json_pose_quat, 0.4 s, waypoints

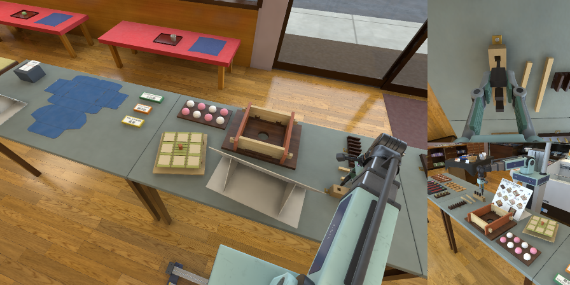R 575 -198 128, 0 0 -100, 100 1 0, 21. Base. Camera 25 195 886, 57 20 -79, 33 -94 0
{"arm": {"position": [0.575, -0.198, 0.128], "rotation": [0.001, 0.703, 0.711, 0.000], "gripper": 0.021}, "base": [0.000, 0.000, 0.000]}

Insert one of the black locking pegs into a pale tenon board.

{"arm": {"position": [0.634, -0.053, 0.157], "rotation": [0.001, 0.706, 0.708, 0.000], "gripper": 0.000}}
